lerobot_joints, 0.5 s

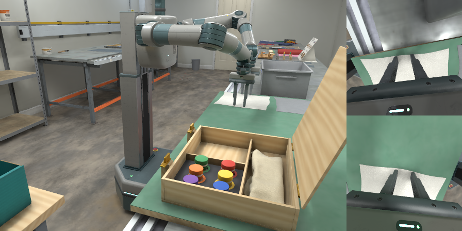R joints 93 29 -110 105 -92 72 -11, 572 -122 18, 0 0 -100, -100 5 0, 41. L joints 104 25 -126 103 -84 58 -21, 587 136 16, 0 0 -100, 100 -5 0, 40. Torso joints 669. Base. Camera 688 -1529 447, -32 88 -35, 94 34 1
{"right_j1.pos": 93.2, "right_j2.pos": 29.4, "right_j3.pos": -109.7, "right_j4.pos": 105.5, "right_j5.pos": -92.4, "right_j6.pos": 71.9, "right_j7.pos": -11.0, "right_grip.pos": 32, "left_j1.pos": 104.0, "left_j2.pos": 25.2, "left_j3.pos": -126.4, "left_j4.pos": 103.2, "left_j5.pos": -83.5, "left_j6.pos": 58.1, "left_j7.pos": -21.0, "left_grip.pos": 31, "t1.pos": 669.4, "forward.pos": 0.0, "left.pos": 0.0, "turn_left.pos": 0.0}

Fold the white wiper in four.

{"right_j1.pos": 92.6, "right_j2.pos": 29.3, "right_j3.pos": -109.9, "right_j4.pos": 104.9, "right_j5.pos": -92.8, "right_j6.pos": 71.5, "right_j7.pos": -11.3, "right_grip.pos": 30, "left_j1.pos": 103.4, "left_j2.pos": 25.1, "left_j3.pos": -126.5, "left_j4.pos": 102.8, "left_j5.pos": -84.0, "left_j6.pos": 57.7, "left_j7.pos": -21.0, "left_grip.pos": 31, "t1.pos": 669.2, "forward.pos": 0.0, "left.pos": -0.1, "turn_left.pos": 0.0}
